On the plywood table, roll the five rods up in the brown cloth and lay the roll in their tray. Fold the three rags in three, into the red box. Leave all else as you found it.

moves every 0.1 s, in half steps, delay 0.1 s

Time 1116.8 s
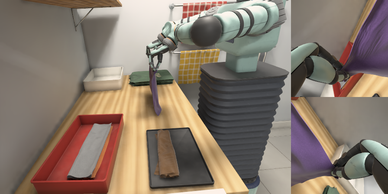C526 R509555508485597517401486493000t511535605i518541605m503540605e550519576 L511555445486592464599515499000t514466605i516458606m503465604e552510387

hold
L486506500
hold
hold
hold
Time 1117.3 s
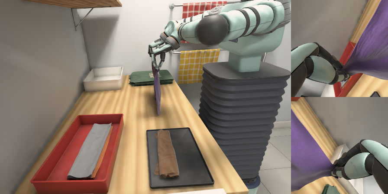C526 R510555508484597517401485493000t512535605i518541605m503540605e550519576 L513555445486592464599515500000t514466605i516458606m503465604e552510387

hold
hold
hold
hold
hold
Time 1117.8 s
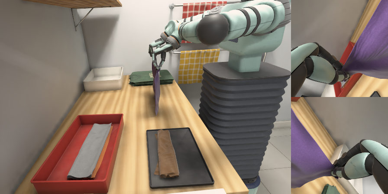C526 R511554508484597517401485493000t511535605i518541605m503540605e550519576 L514554445485592464599516499000t514466605i516458606m503465604e552510387

hold
hold
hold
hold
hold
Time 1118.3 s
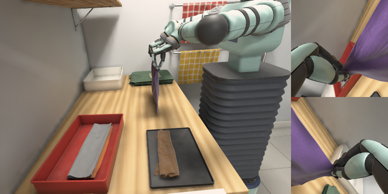C526 R511554508484597517401485493000t511535605i518541605m503540605e550519576 L513554445485592464599516499000t514466605i516458606m503465604e552510387

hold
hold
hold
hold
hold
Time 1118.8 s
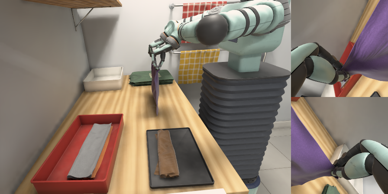C526 R511554508484597517401485493000t511535605i518541605m503540605e550519576 L513554445485592464599516499000t514466605i516458606m503465604e552510387

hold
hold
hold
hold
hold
R507496500 L507496500 B502500500
